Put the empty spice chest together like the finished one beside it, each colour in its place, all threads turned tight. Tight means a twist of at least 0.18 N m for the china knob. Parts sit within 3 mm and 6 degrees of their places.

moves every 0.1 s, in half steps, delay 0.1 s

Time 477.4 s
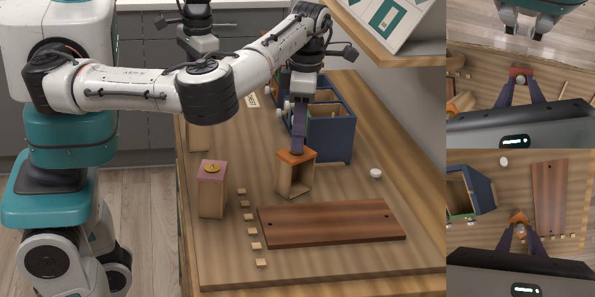C530 R541646503500600500507500400035e496589443 L488646551500600500435500576034e475564624

R500500500500432500500 L500500500500434500500
L500500500500478500500
hold
hold
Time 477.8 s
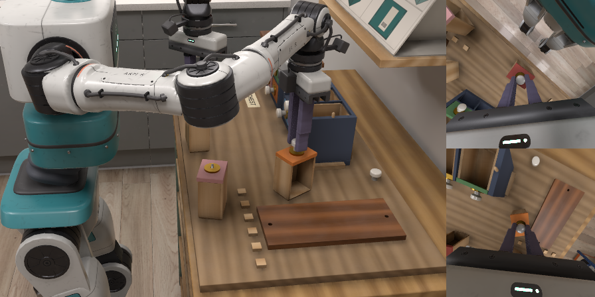C530 R541646503500600500536500407024e497589443 L488646551500600500416500554024e474562623

hold
R500504500500524500500 L500502500500526500500
R500506500500550500500e500492502 L500504500500550500500
R500508500500558500500 L500508500500558500500
R500510500500560500500 L500510500502558502500
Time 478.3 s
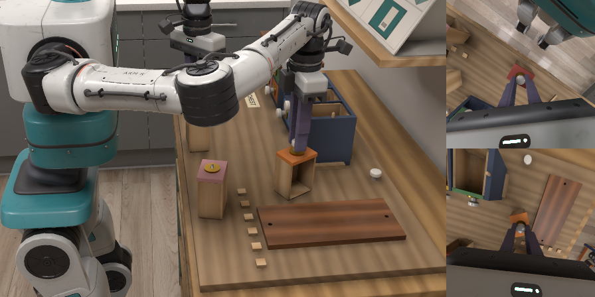C530 R541646503500600500513500401024e496588444 L488646551501600500431501573024e476565624

R500510500500560500500 L500510500502558502500
R500510500502560502500 L500510500502560500500
R500510498502558502500 L500510500500560500500
R500510500500558500500 L500510500502560502500
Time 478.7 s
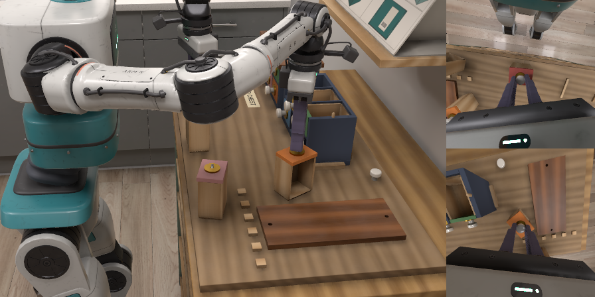C530 R541646503500600500469500405024e496588444 L488646551501600500469500595024e477569625

R500510500500560500500e498496498 L500510500502560502500e508512499
R500510498502560500500e498494498 L500510500502558502500
R500510498502560500500e498496498 L500510502502558502500
R500510498500560502500 L500510502502560500500
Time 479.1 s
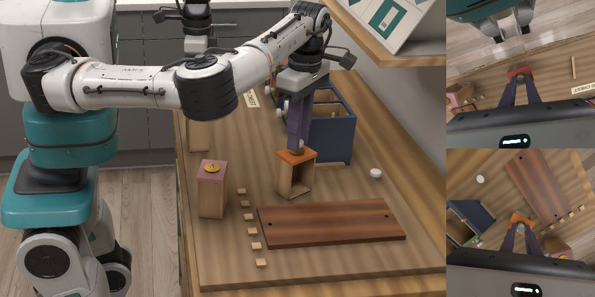C530 R541646503500600500431500428024e496587444 L488646551500600500513500599024e478571625

R500510498500560502500 L500510502502560500500
R500510498500560500500 L500510500502560500500
R500510498500560500500 L500510500502558500500
R500510498500560500500 L500510502502558500500
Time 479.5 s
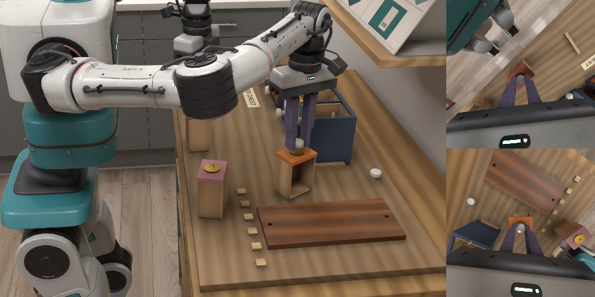C530 R541646503500600500406500465024e496587444 L488646551500600500555500583024e480575626

R500510498500560500500e498496498 L502510502502560500500
R500510498500560500500e498496498 L502510502502560500500
R498510498500558500500e498498498 L502508502502560500500
R500510498500558500500e498498498 L502508502502560500500
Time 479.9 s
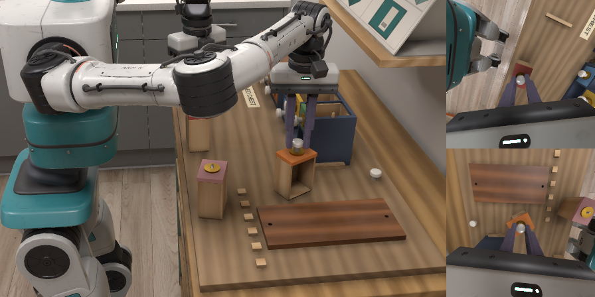C530 R541646503500600500400500509024e496585444 L488646551500600499586500551024e481578626

R500510498500560502500e498498498 L502508502502558500500
R500510498500560502500e498498498 L502508502502558498500
R498510498500560500500 L502508502502560498500
R498510498500560500500 L502508502502560500500
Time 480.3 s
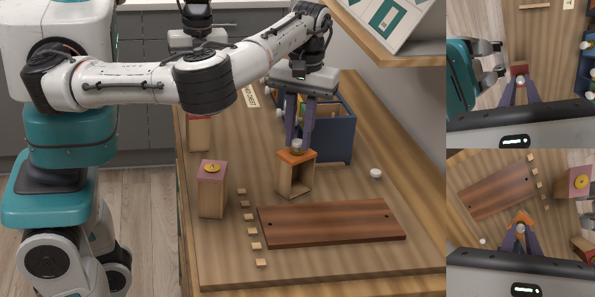C530 R541646503500600500414500551024e496584444 L487646551500600500600500509024e482580626

R498510498500560502500 L502508502500558500500
R500510498500560502500 L502508502500558498500
R498510500500560502500e498494500 L502508500500560498500
R498510500500560502500 L502508500500560500500
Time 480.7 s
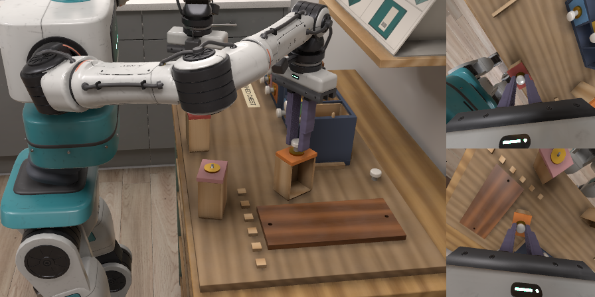C530 R541646503500600500445500584024e495584444 L487646551500600500594500465024e482583626

R498510500500558502500 L502508500500560500500e502508500
R498510498500558502500 L502508500500560498500
R498510498500560500500 L502508500500558498500
R498510500500560502500 L502508500500558500500
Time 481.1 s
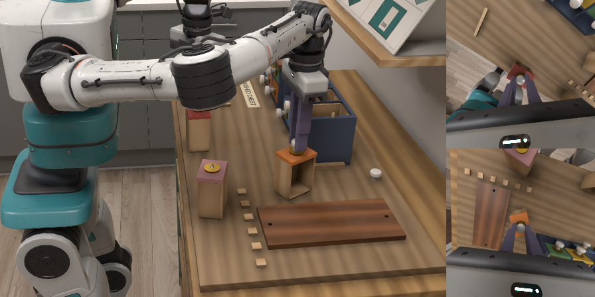C530 R541646503501600500486500599024e495583444 L487647551500600500569500428024e483585625

R498510500500560502500 L502508500500560500500
R498510500500560502500e498494500 L502508500500560500500
R498510500500560502500e498490502 L502508500500560500500
R498510500500560502500 L502508500500558500500
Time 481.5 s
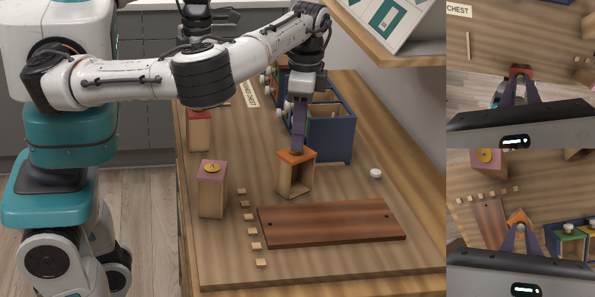C530 R541646503501600500531500595024e495581444 L487647551500600501531501405024e484587625

R498510500500558502500 L502508500500558500500
R498510500502558502500 L502508500500560500500
R498510500502560502500 L502508500500560500500
R498510500500560502500 L502508500500560500500
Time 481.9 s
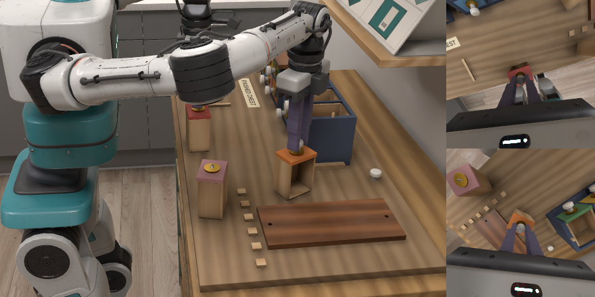C530 R541647503501600500569500572024e495581444 L487647551500600500487500401024e484590625

R500508500500560502500e498492502 L502506500500558500500
R500506500500560502500e498490502 L502506500500558500500
R498506500500558502500 L502504500500560500500
R498504502500554500511 L502502500500556500511
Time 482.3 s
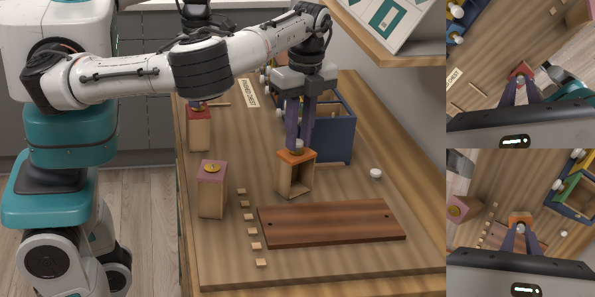C530 R541647503500600500594500535024e494579444 L487647551500600500445500416024e484592625

R500504500500536500500 L502502498500534500500
R500504500 L500502498500512500500
hold
L500502500
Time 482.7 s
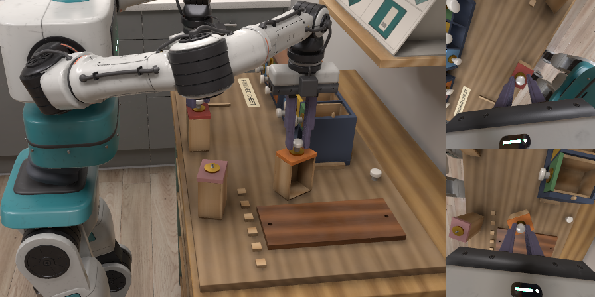C530 R541647503500600500599500515032e494579444 L488647551500600500429500430035e485592624

hold
hold
hold
R500498500500450500500 L500498500500450500500e497488504
R500496500500402500500 L500496500500402500500
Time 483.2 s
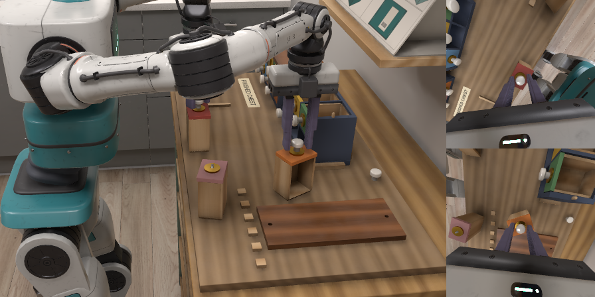C530 R541647503500600500598500520035e494579444 L488647551500600500432500426035e484591625

R500498500500386500500e502506500 L500498500500386500500
R500500500500384502500 L500500500500386500500
R500500500500384500500 L500500500500384500500e493474505
R500500500500384500500 L500500500500384500500
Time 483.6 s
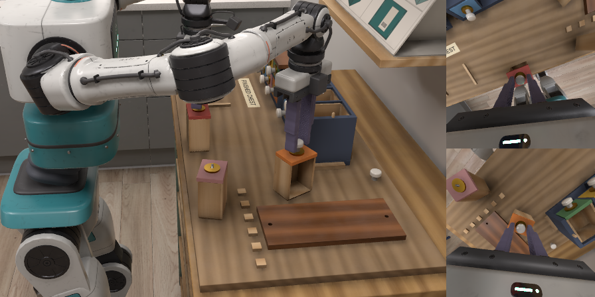C530 R541646503500600500549500587035e495581444 L488646551500600501512501401035e483587625

R500500500500384500500e502510498 L500500500500384500500
R500502500500384500500 L500500500498384500500
R500500500500384500500e502506500 L502500500498386500500
R500500500500384500500 L500500500500386500500
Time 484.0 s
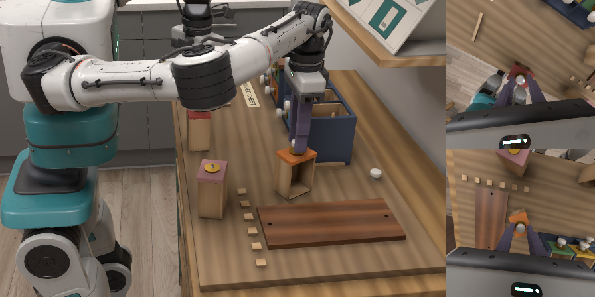C530 R541647503500600500463500593035e495584444 L488646551500600500584500446035e482582626

R500500500500384500500 L500500500500384500500
R500502498500386500500e502506500 L500500500500384500500
R500500500500386500500 L500500500500384500500
R500500500500384498500 L500500500500386500500
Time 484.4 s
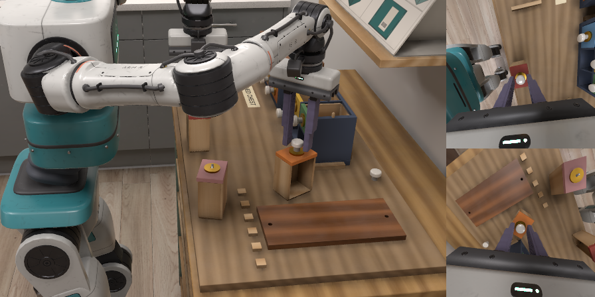C530 R541646503499600500405499531035e496585444 L488646551500600500595500530035e481577626

R500500500500384498500e500506498 L498500500500386500500e488466496
R500500500500384500500 L500500498500384498500
R500500502500384500500 L500500500500384500500
R500502500500384500500e502508500 L500500500500384500500
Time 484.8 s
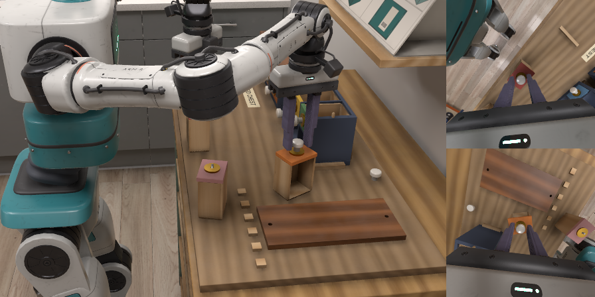C530 R541646503500600500416500446035e496588443 L488646551500600500537500593035e478571625

R500500500500384500500 L500500500500384500500
R500500500500384500500e500502500 L500500500500386500500
R500500500500384500500 L500500500500386500500
R500500500500392500465 L500500500500392500465
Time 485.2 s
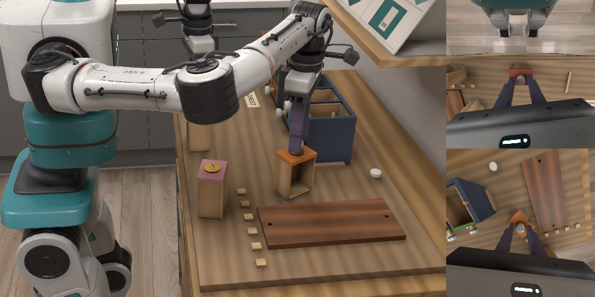C530 R541647503500600500488500401035e497589444 L488646551500600500453500588035e476564623

R500500500500434500500 L500500500500434500500
R500500500500476500500 L500500500500478500500
hold
hold
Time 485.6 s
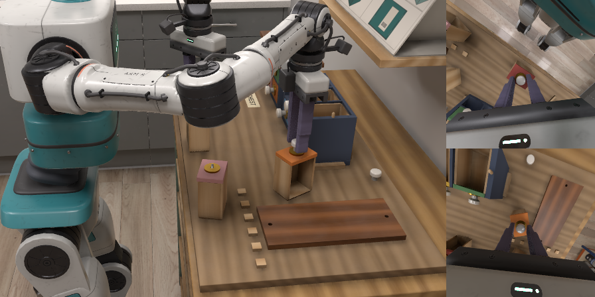C530 R541646503500600499529500404035e497589444 L488646551500600500421500562024e474562623

hold
hold
hold
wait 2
R500504500500526500500 L500502500500524500500
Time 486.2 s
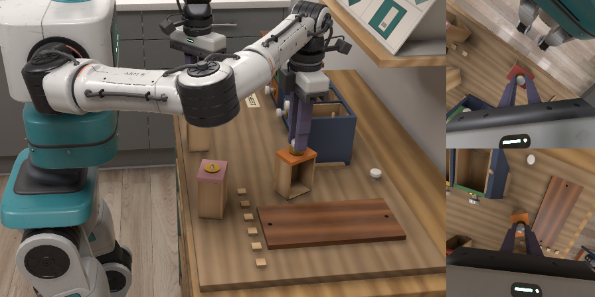C530 R541646503500600500529500404023e497589444 L488646551500600500422500562023e474562623

R500506500500550500500e497496495 L500504500500550500500
R500508500500558500500 L500508500500558500500
R500510500500560500500 L500510500500558500500
R500510500500560500500 L500510500500560500500
